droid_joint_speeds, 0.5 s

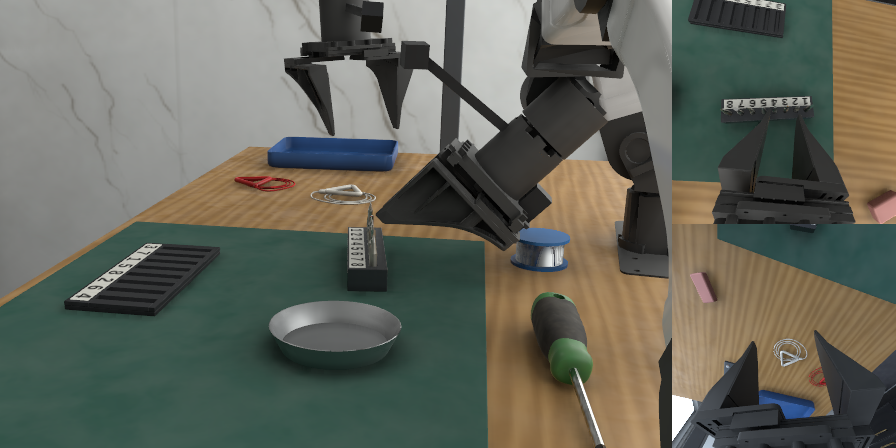R joints -10 21 83 81 91 44, 377 -325 109, -8 0 -100, 81 59 -6, 75. L joints 79 52 62 60 134 -101, 305 -162 54, 69 7 -72, 6 -100 -4, 34. Camera 144 566 238, 27 -93 -26, -96 -29 1

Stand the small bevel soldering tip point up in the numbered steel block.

[0.00, 0.00, 0.00, 0.00, 0.00, 0.00, 0.00, 0.00, -0.24, 0.13, 0.07, -0.01, 0.01, 0.01]
